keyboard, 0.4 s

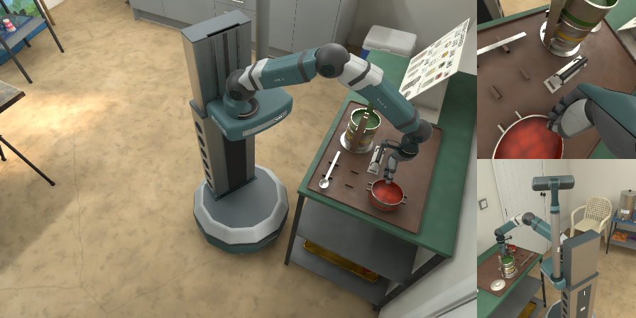R 508 995 652, -20 80 -57, 26 60 76, 2, tips 15 38 124, 21 54 126, 4 54 125. Base. Camera 1841, -3 79 61, 100 4 0

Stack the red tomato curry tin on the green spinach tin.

> a2 r29 w4 q2 x2 thumb 1 -1 1
